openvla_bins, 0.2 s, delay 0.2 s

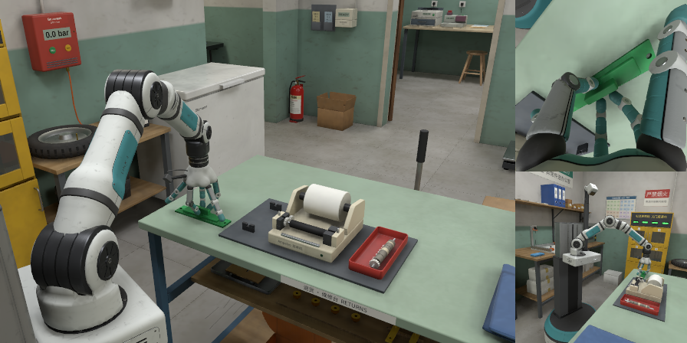R -175 115 1466, 1 92 39, 55 -33 76, 26, tips 0 -20 146, 110 -36 132, 13 18 147, -13 17 146, -108 -36 133. Camera 711, -2 -92 -39

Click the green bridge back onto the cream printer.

128 128 128 128 128 128 2 128 131 128 128 128 128 127 126 128 129 126 128 128 128 128
